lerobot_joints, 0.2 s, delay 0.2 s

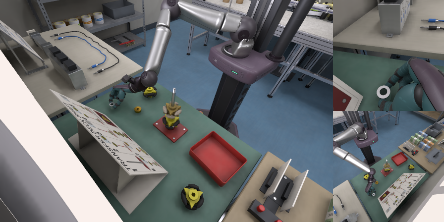R joints 51 82 55 90 37 -59 -12, 679 -204 35, 65 8 -76, 12 -99 -1, 11, tips 15 28 124, 15 63 126, 7 45 63, -10 43 56, -22 42 51. Torso joints 697. Camera 852 410 655, -44 -51 -74, -79 61 4
{"j1.pos": 50.8, "j2.pos": 81.5, "j3.pos": 54.8, "j4.pos": 90.3, "j5.pos": 36.7, "j6.pos": -59.4, "j7.pos": -12.1, "grip.pos": 11, "thumb_x.pos": 15.2, "thumb_y.pos": 27.8, "thumb_z.pos": 124.1, "index_x.pos": 15.2, "index_y.pos": 62.8, "index_z.pos": 125.6, "middle_x.pos": 6.5, "middle_y.pos": 44.8, "middle_z.pos": 62.7, "ring_x.pos": -10.1, "ring_y.pos": 43.3, "ring_z.pos": 55.6, "little_x.pos": -21.9, "little_y.pos": 41.6, "little_z.pos": 50.9, "t1.pos": 696.5}

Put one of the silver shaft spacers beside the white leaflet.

{"j1.pos": 50.4, "j2.pos": 83.9, "j3.pos": 54.3, "j4.pos": 88.8, "j5.pos": 34.6, "j6.pos": -59.5, "j7.pos": -11.4, "grip.pos": 0, "thumb_x.pos": 15.4, "thumb_y.pos": 38.4, "thumb_z.pos": 121.5, "index_x.pos": 16.6, "index_y.pos": 51.9, "index_z.pos": 122.5, "middle_x.pos": 6.5, "middle_y.pos": 44.3, "middle_z.pos": 63.0, "ring_x.pos": -10.4, "ring_y.pos": 42.7, "ring_z.pos": 55.7, "little_x.pos": -21.3, "little_y.pos": 40.8, "little_z.pos": 51.0, "t1.pos": 696.2}
